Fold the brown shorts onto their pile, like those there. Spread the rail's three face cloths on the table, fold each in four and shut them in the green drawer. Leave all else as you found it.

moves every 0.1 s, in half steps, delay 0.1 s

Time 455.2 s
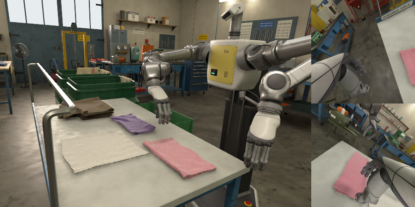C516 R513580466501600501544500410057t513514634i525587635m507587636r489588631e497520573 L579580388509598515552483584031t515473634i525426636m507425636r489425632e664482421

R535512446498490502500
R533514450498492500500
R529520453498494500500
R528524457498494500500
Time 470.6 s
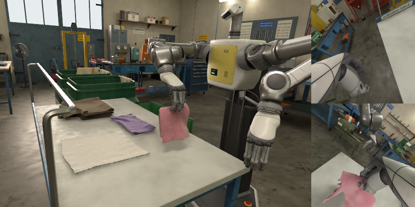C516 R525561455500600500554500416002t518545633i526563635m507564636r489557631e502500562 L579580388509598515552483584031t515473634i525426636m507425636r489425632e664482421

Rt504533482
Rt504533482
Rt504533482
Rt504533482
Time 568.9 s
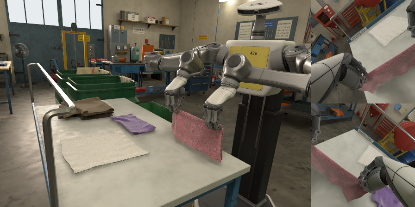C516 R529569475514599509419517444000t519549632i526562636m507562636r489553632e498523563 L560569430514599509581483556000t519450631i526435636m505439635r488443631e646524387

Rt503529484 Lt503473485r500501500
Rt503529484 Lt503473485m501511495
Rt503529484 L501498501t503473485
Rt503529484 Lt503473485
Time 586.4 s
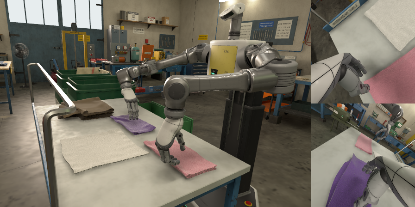C516 R472595527503600503541502409089t510498634i525603635m507604635r488604632e493538626 L524588407550580534566440545031t515473634i525426635m507426635r489425631e603519417

R504516506492480502500
R504516506494486502500
R504516504
R502514504500498500500
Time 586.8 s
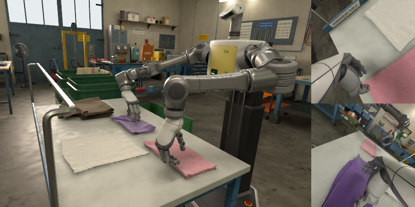C516 R473599527501600498552498415089t510498634i525603635m507604635r488604632e494541626 L524588407550580534566440545031t515473634i525426635m507426635r489425631e603519417

R502514504
R502512502
R502512502
hold
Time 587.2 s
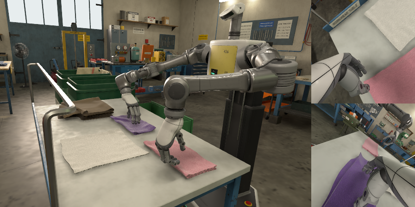C516 R473602527501600499553498415089t510498634i525603635m507604635r488604632e495542626 L524588407550580534566440545031t515473634i525426635m507426635r489425631e603519417

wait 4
R500498502
hold
hold
hold
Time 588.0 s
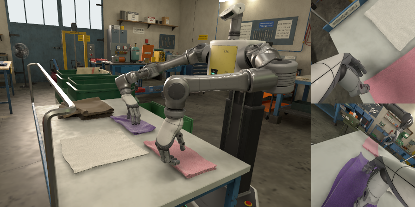C516 R472603527501600499553498415089t510498634i525603635m507604635r488604632e495542626 L524588407550580534566440545031t515473634i525426635m507426635r489425631e603519417

R502500502
R502502502
hold
R500502502
hold
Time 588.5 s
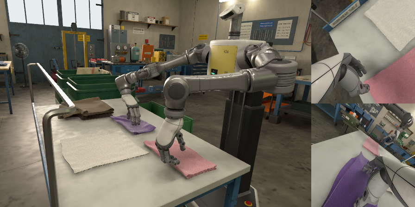C516 R472604527501600499553498415089t510498634i525603635m507604635r488604632e495543625 L524588407550580534566440545031t515473634i525426635m507426635r489425631e603519417

R502502502
hold
R502502502
R502502502
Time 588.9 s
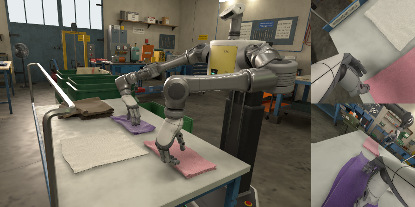C516 R472604527501600499553498415089t510498634i525603635m507604635r488604632e495543625 L524588407550580534566440545031t515473634i525426635m507426635r489425631e603519417

R502502504
R502502504t500503500i500497500m500498500r500498500
Rm500499500r500495500
R502502502t500510501i499494501m500497500r500494500
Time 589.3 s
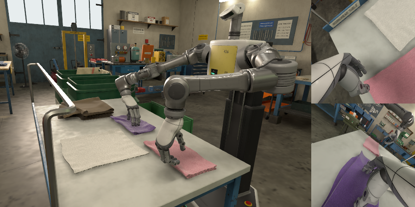C516 R472605527501600499553498415086t510500634i525601635m507603635r488602632e495544625 L524588407550580534566440545031t515473634i525426635m507426635r489425631e603519417

R502502502t500516501i499491501m500494500r500494500
R502504502t500515501
Rt500509500r500497500
R502504502t499503500m500497500r500496500
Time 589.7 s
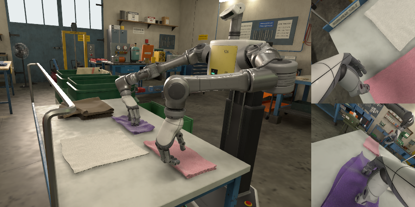C516 R472605527501600499552498415068t512512635i524594636m507598635r488596632e495544625 L524587407550580534566440545031t515473634i525426635m507426635r489425631e603519417

Rt499500499i500499499r500496500
Rt499498499r500496500
R500506502t499498499m500498500r500497500
Rt499498500r500499500
Rt499496500i500502500m500501500r500503500
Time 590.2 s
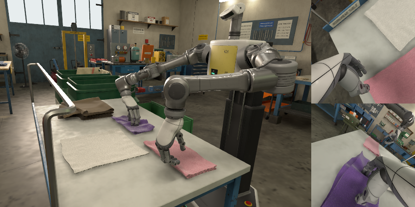C516 R473606527501600499553498415068t512510634i524593635m507596635r489591632e495544625 L524588407550580534566440545031t515473634i525426635m507426635r489425631e603519417

R500504504t499494500i500504500m500502500r500506500
Rt499494500i501505500r500507500
Rt499494499m500502500
R502504504t499495499i501504500m500502500
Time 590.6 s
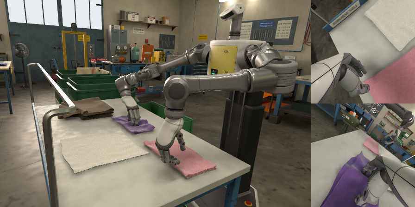C516 R472606527501600499553498415074t511506634i525597635m507597635r489598632e495544625 L524588407550580534566440545031t515473634i525426635m507426635r489425631e603519417

Rt500501500i500499500m500499500r500496500
R502506504t500508500i500495500m500497500r500493500
Rt501514500i499492500m500495500
Rt501516500i499491500m500495500
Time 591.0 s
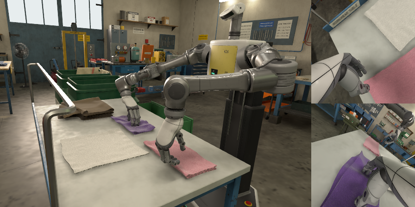C516 R472606527501600499552498415076t511505634i525597635m507598635r489595632e495544625 L524588407550580534566440545031t515473634i525426635m507426635r489425631e603519417

Rt501516499i499490500m500493500r500496500
Rt500510499i500492500m500494500r500494500
Rt500507499i500493499m500493500r500493500
Rt499503500i500495500m500494500r500493500
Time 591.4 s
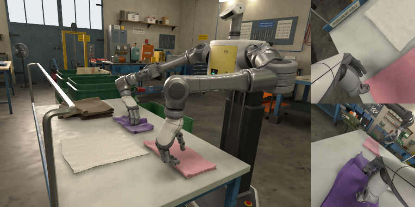C516 R472606527501600499553498415052t514520633i524587635m507590635r489588632e495544625 L524588407550580534566440545031t515473634i525426635m507426635r489425631e603519417

Rt499501500i500497500m500496500
Rt499498501i500500501m500499501r500500499
Rt499495501i500503500m500501501r500504500
R502508504t499493501r500505500
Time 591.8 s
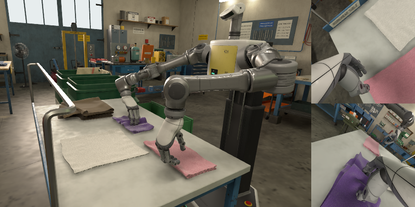C516 R472606527501600499553498415049t514520633i524584635m507586635r489583632e495544625 L524588407550580534566440545031t515473634i525426635m507426635r489425631e603519417

Rt499493500i501504500m500502500r500504500
R502506504t499493500
Rt499493500i501503500
Ri500503500
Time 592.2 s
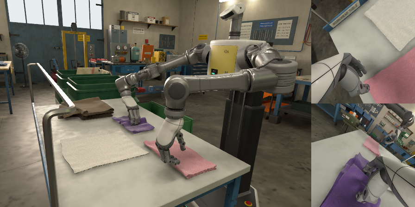C516 R472606527501600499552498415056t513515634i525587635m507588635r489588631e495544625 L524588407550580534566440545031t515473634i525426635m507426635r489425631e603519417

Rt500500501i500501500r500497500
Rt500507500i500496500m500499500r500494500
Rt501514499i500493500m500497500
Rt501518497i499490499m500495499
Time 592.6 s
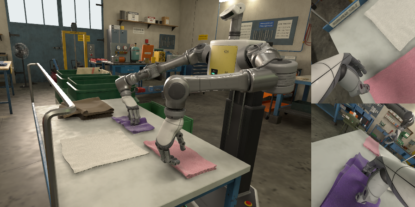C516 R472606527501600499552499415053t513517634i525585635m507587635r489584631e495544625 L524587407550580534566440545031t515473634i525426635m507426635r489425631e603519417

Rt501516498i499491499m500495500r500497500
Rt500512498i499492499m500494500r500496500
Rt500508499i500493499m500495500r500495500
Rt500506499i500493500m500495500r500495500
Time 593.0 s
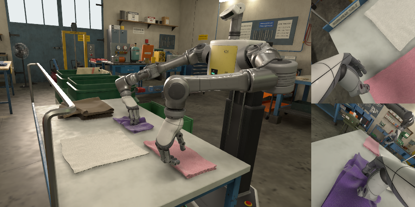C516 R473606527501600499553498415030t516532632i524577634m507581634r489579631e495544625 L524588407550580534566440545031t515473634i525426635m507426635r489425631e603519417

Rt500507499i500493500m500495500r500495500
Rt500506499m500495500r500496500
R500506504t500507499i500494499m500495500r500496500
Rt500507499i500494499m500495500r500496500
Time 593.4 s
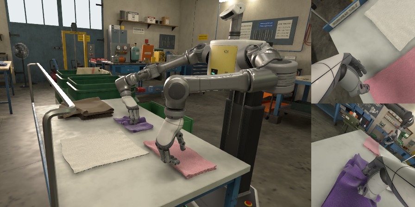C516 R472606527501600498553498415023t516535632i524573635m507576634r489574631e495544625 L524587407550580534566440545031t515473634i525426635m507426635r489425631e603519417

Rt500508498i500493498r500496500
Rt500508498i499493499m500496500
Rt500508498i499493499m500496500r500497500
R502506504t500508498m500496499
Rt500509497i499493498m500496499r500497500
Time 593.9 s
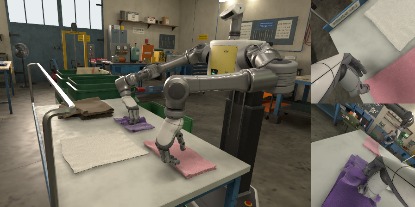C516 R472606527501600498553498415018t516537632i524570635m507572634r489569631e495544625 L524587407550580534566440545031t515473634i525426635m507426635r489425631e603519417

Rt500510497m500496499
Rt500510497
Rt500509498
Rt500509498
Rt500509498
Rt500510497i500493498r500498500
Rt500510497i500493499m500497500
Rt500510497
Rt500510497m500496499
Rt500511497i499493498r500498500
Rt500511497
Rt500511497
Rt500511496i499493498
Rt500511496m500496499
Rt500511496
Rt500511497
Rt500511497
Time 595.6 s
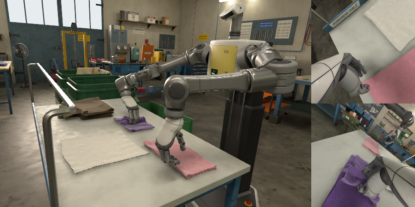C516 R472606527501600498553498415015t516537633i524568635m507569634r489566632e495544625 L524587407550580534566440545031t515473634i525426635m507426635r489425631e603519417

Rt500511497
Rt500509497i500494498m499498499r500500499
Rt500502499i500498499m499500500r500503499
Rt499495501i500502501m500502501r500506500
Rt499492501i500504501m500503501r500506500
Rt499492501i500504501m500503501
Rt499493501m500503501
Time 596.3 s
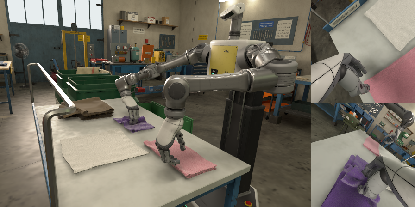C516 R472606527501600499552498415022t516532633i524570635m506571635r489572631e495544625 L524587407550580534566440545031t515473634i525426635m507426635r489425631e603519417

Rt499492501i501505500m500504501r500503500
R502506502t498491501i501507500m500506501r500503500
Rt498491501r500503500
R502506504t499492501i500505501m500505501
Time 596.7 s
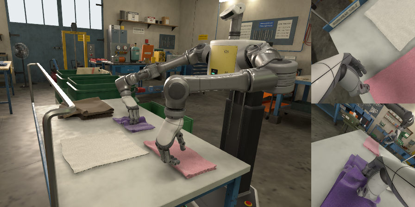C516 R472606527501600499552498415032t515526634i525575635m506575635r489575631e495544625 L524587407550580534566440545031t515473634i525426635m507426635r489425631e603519417

Rt498491501i500506501m500507501r500503500
R502504504i500506501r500503500
Rt499491500i500507500m500507501r500504500
Rt499492500i500506500m500506501r500504500
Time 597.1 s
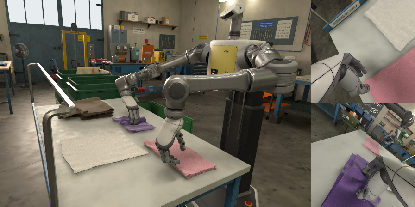C516 R472605527501600499552498415044t514520635i525581636m506581636r489578631e495544625 L524587407550580534566440545031t515473634i525426635m507426635r489425631e603519417

Rm500505500
R502506504i500503500
Rt499495500i500505500m500506500r500503500
Ri500504499m500505500
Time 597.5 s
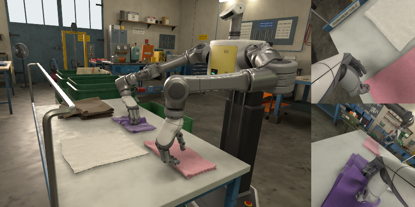C516 R472605527501600499552498415052t513516634i525585636m506585635r489582631e495544625 L524587407550580534566440545031t515473634i525426635m507426635r489425631e603519417

Rt499493499i500506499m500507500r500505500
hold
Rt499493499i500507500m500507500r500506500
Ri500505500r500504500
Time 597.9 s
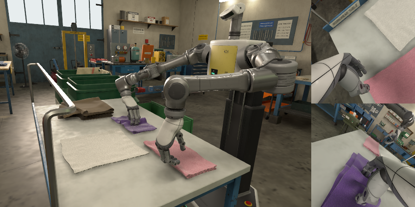C516 R472606527501600499552498415064t512511633i525591635m507590635r489587631e495544625 L524588407550580534566440545031t515473634i525426635m507426635r489425631e603519417

Rt499493500i500506500m500508500r500505500
hold
R500506502t499493500i500506500m500507500r500505500
Rr500504500
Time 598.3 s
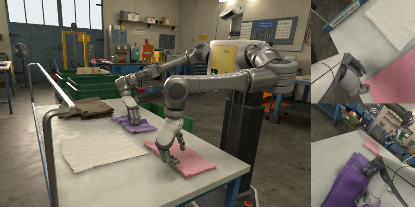C516 R472606527501600499552498415075t511505633i525597635m507597634r489592631e495544625 L524587407550580534566440545031t515473634i525426635m507426635r489425631e603519417

Ri500503501m500504501
R502504504t500500501i500499501r501500500
Rt500510501i500492501m500497501r500496500
R502506504t501517500i500488500m500494500
Rt501519500i500488500m500493500
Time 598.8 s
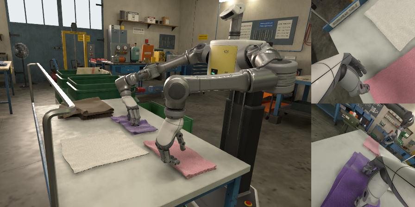C516 R472606527501600499552498415079t511504634i525598636m507599635r489594631e495544625 L524588407550580534566440545031t515473634i525426635m507426635r489425631e603519417

Rt501516499i500491500
Rt500509499i500493499m500494500r500496500
Rt500504499i500494499m500494500r500493500
Rt499501500i500495500r500492500
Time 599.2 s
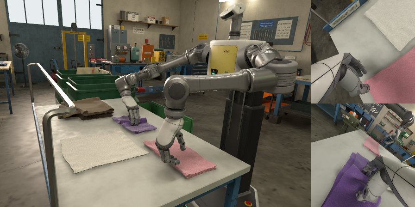C516 R472606527501600499552498415052t514521633i525587635m507591635r489589631e495544625 L524587407550580534566440545031t515473634i525426635m507426635r489425631e603519417

Rt499500500m500496500r500493500
Rt499499500
Rr500497500
Rr500498500
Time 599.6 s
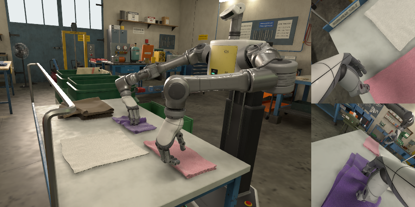C516 R472606527501600498552498415049t514520633i525584635m507586635r489581631e495544625 L524588407550580534566440545031t515473634i525426635m507426635r489425631e603519417

hold
Rt499496501i500502500m500501501r500503500
Rt499492501i500506500m500504501r500509500
Rt498490501i500508500m500506501r500512500
Rt498490500i500508500m500506500
Rt499492500i500506500m500505500
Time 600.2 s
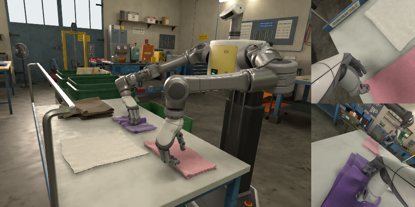C516 R472606527501600499552498415056t513516634i525588635m507589635r489588631e495544625 L524587407550580534566440545031t515473634i525426635m507426635r489425631e603519417

Rt499493500i500504500m500504500
hold
R502504504t500501500i500498500m500498500r500498500
Rt500506500m500499500r500495500
R502506504t501512499i500494500m500497500
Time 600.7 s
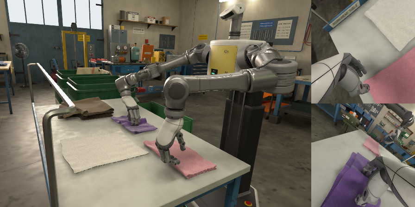C516 R472606527501600499552498415068t512509634i525593635m507593635r489593631e495544625 L524588407550580534566440545031t515473634i525426635m507426635r489425631e603519417

Rt501518499i500492500m500496500
Rt501517499i500491500m500495500r500498500
Rt501513499i500491500m500494500r500495500
Rt500510498i500491499m500493500r500493500
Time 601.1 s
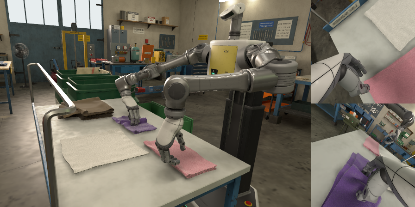C516 R472606527501600499553498415046t514524633i525586635m507588635r489587631e495544625 L524587407550580534566440545031t515473634i525426635m507426635r489425631e603519417

Rt500505499m500494500r500492500
Rt499502500m500496500
Rt499497501i500499500r500499500
R500506506t498492502i500500501m500499501
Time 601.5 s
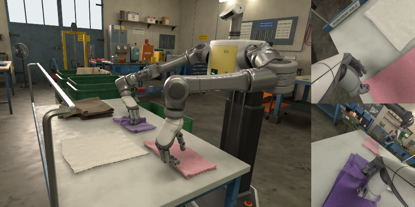C516 R473606527501600498553498415035t515530633i525580635m507582635r489579631e495544625 L524588407550580534566440545031t515473634i525426635m507426635r489425631e603519417

Rt498491502i500501501m500498501
R498506508t499494501i500499500r500498500
R498506510t500498500m500499500
R496506512t500506499i500496499m500499499r500495500
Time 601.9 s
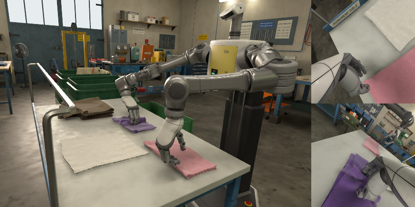C516 R472606527501600498553498415039t514525634i525580635m507581635r489579631e495544625 L524587407550580534566440545031t515473634i525426635m507426635r489425631e603519417

R496506512t501511498i499493499m500497499
R498506510500500500500t501514497i499491499m500496499
R500506510t500512498
R498506510t500509498i500494499m500497500r500498500
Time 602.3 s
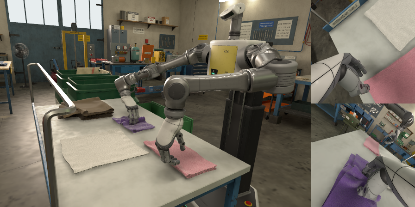C516 R471606529501600498553498415025t516535632i524575635m507578634r489575632e495544626 L524587407550580534566440545031t515473634i525426635m507426635r489425631e603519417

Rt500507498i500494499m500497500r500497500
R498506508t500506498i500493499m500496500r500497500
R498506510t499506499r500497500
R498506510t499506499
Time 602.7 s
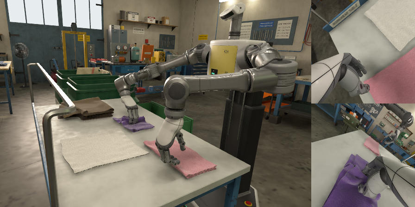C516 R471606530501600498553498415019t517539631i525572634m507575634r489573632e495544627 L524587407550580534566440545031t515473634i525426635m507426635r489425631e603519417

R498506510t500506499i499494499m500497500r500498500
R496508510t500506498i499493499r500498500
R496508510t500506498m500497500r500498500
R498506510t500506498i499492498r500498500
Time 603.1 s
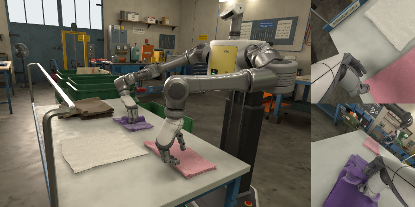C516 R470606531501600498553498415016t517540632i524572635m507574634r489571632e495544627 L524587407550580534566440545031t515473634i525426635m507426635r489425631e603519417

Rt500506498m500497499
Rt500507498r500498500
Rt500507498
Rt500507498
Rt500507498m500497500
R500504506t500507498
Rt500507498
Rt500507498i500492499
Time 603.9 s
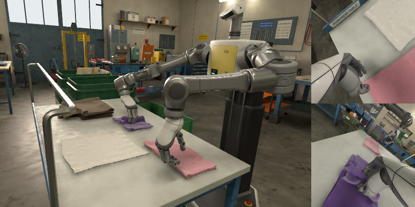C516 R470606531501600498553498415015t517540632i525571635m507572634r489569632e495544628 L524588407550580534566440545031t515473634i525426635m507426635r489425631e603519417

Rt500507498
Rt500507498
R500506504t500508498i499492498m500497500r500498500
Rt500509498
R500498502500500500500t500509497m500496499
R500498504t500509497i499491498r500498499
R500496504t500509497r500498499
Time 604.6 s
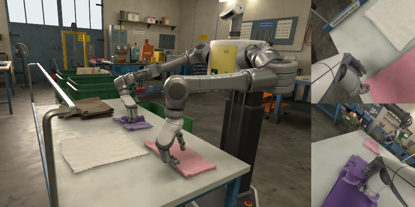C516 R470605531501600498553498415014t517540633i525570635m507571635r489568632e495544628 L524588407550580534566440545031t515473634i525426635m507426635r489425631e603519417

R502490504502500502500t500510497
R502482502t500510497r500498500
R502476500t500510497m499496500
R502474500t500510497i499491498
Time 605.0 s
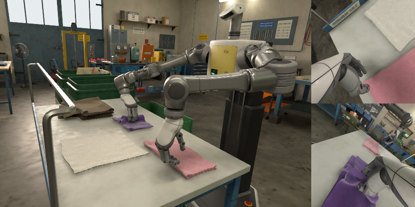C516 R470602531500600499553499415013t517540633i524569635m507570634r489566632e495542628 L524587407550580534566440545031t515473634i525426635m507426635r489425631e603519417

R502472502t500511496
R502472502502498500500t501512496r500498500
R502472500t501512496i499491497m500496499
R502474500t501512496
